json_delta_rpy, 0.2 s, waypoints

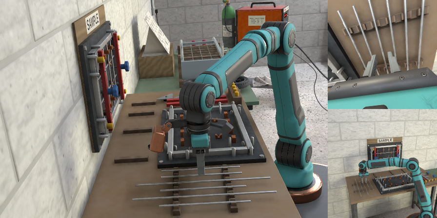R 448 643 71, 0 0 -100, -9 100 0, 30. Camera 380 1728 663, 14 -93 -34, -99 -12 -8

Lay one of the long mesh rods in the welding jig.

{"arm": {"position": {"x": 0.0, "y": 0.9, "z": -25.7}, "grip": 0.23}}
